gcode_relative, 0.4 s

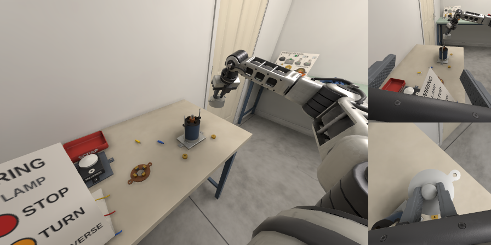R 555 -489 214, 47 -18 -86, -37 -93 -1, 25. L 331 315 444, 46 -87 -18, -87 -40 -29, 110. Base. Head -29 36. Camera 117 -43 475, 71 -39 -59, -49 -87 0

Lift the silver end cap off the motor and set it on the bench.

T1 G91 G1 X0.0 Y-7.5 Z-92.2 A-0.3 B0.1 C-4.6 S0.0
